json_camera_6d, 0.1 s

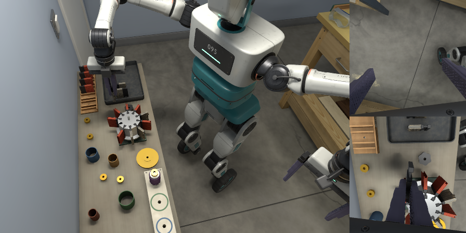R -253 -102 1032, -4 60 80, 100 -3 7, 8. L 374 221 706, -4 60 80, -62 -65 45, 128. Base. Camera 1812, 4 -60 -80
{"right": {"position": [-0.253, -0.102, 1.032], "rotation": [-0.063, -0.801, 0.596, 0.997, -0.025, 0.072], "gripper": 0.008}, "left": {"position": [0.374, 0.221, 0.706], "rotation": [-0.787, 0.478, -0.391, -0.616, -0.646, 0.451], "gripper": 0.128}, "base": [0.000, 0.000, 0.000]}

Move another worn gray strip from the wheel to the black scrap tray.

{"right": {"position": [-0.254, -0.141, 1.063], "rotation": [-0.494, -0.710, 0.502, 0.869, -0.378, 0.320], "gripper": 0.000}, "left": {"position": [0.374, 0.221, 0.706], "rotation": [-0.787, 0.478, -0.391, -0.616, -0.645, 0.452], "gripper": 0.128}, "base": [0.000, 0.000, 0.000]}
